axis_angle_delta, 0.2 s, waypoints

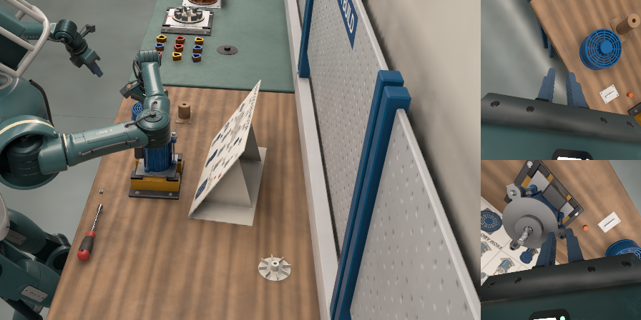R 464 13 189, 0 0 -100, -44 90 0, 18. L 428 403 185, 48 15 -87, 30 -95 0, 20. Base. Camera -164 -1517 1211, 44 69 -57, 86 -50 6

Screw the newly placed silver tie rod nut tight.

right position: 0.0 0.0 0.0; rotation: 0.00 0.01 1.00 0.2
base: 0.0 0.0 0.0
